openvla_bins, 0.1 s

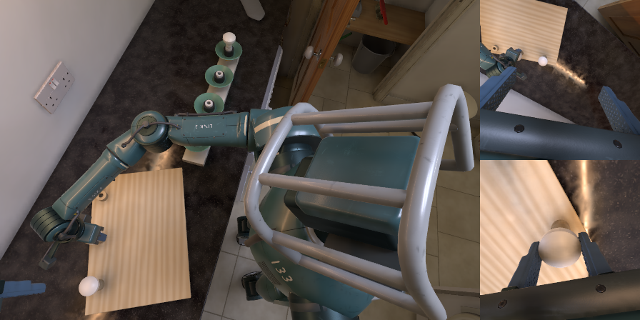R -433 223 781, -7 39 92, -98 -18 0, 49. L -235 206 285, -7 39 92, 13 92 -38, 110. Base. Camera 903, 7 -39 -92

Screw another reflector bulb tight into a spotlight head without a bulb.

129 124 119 128 128 128 106 128 128 128 128 128 128 255 128 128 128
